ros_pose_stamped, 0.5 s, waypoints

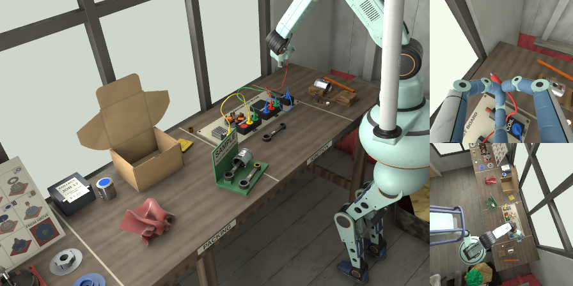R 520 -25 205, 40 -69 -60, -88 -11 -46, 2, tips 0 -8 130, 9 3 133, -9 3 133. Base. Camera -496 1326 947, 62 -53 -58, -70 -70 -11
pose: {position: {x: 0.5202, y: -0.0249, z: 0.2051}, orientation: {x: 0.604, y: -0.661, z: 0.436, w: 0.093}}
gripper: {position: 0.0019}
thumb: {thumb_x: 0.0000, thumb_y: -0.0079, thumb_z: 0.1303}
index: {index_x: 0.0090, index_y: 0.0034, index_z: 0.1328}
middle: {middle_x: -0.0087, middle_y: 0.0031, middle_z: 0.1330}
base: {forward: 0.0000, left: 0.0000, turn_left: 0.000}

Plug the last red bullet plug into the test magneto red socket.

pose: {position: {x: 0.4930, y: 0.0739, z: 0.2352}, orientation: {x: 0.812, y: -0.340, z: 0.454, w: 0.139}}
gripper: {position: 0.0000}
thumb: {thumb_x: 0.0000, thumb_y: -0.0064, thumb_z: 0.1300}
index: {index_x: 0.0011, index_y: 0.0003, index_z: 0.1274}
middle: {middle_x: -0.0010, middle_y: 0.0010, middle_z: 0.1281}
base: {forward: 0.0000, left: -0.0001, turn_left: 0.000}
